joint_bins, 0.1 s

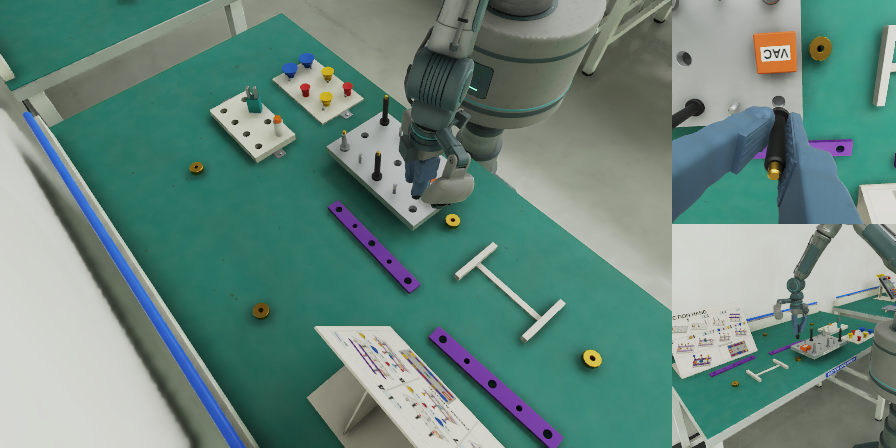R joints -23 39 109 0 32 43, 512 208 950, 0 0 -100, 32 95 0, 10. Torso joints 281. Base. Camera 942 549 1652, -31 -45 -84, -79 61 -3

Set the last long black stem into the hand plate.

128 128 128 128 128 128 0 128 128 128 128
